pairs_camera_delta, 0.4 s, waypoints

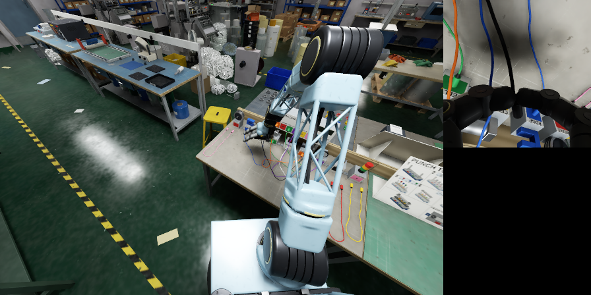R 271 -63 1044, -5 44 90, -99 -10 -1, 0, tips 0 -14 157, 30 108 169, 0 9 160, -30 108 169. Base. Camera 902, 0 -65 -76

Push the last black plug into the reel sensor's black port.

position x=+81 y=+43 z=-36 rotation rx=+0.0 ry=+3.0 rz=+4.2 thumb thumb_x=+0 thumb_y=+2 thumb_z=-1 index index_x=+0 index_y=-5 index_z=+3 middle middle_x=+0 middle_y=-5 middle_z=-3 ring ring_x=+0 ring_y=-4 ring_z=+3
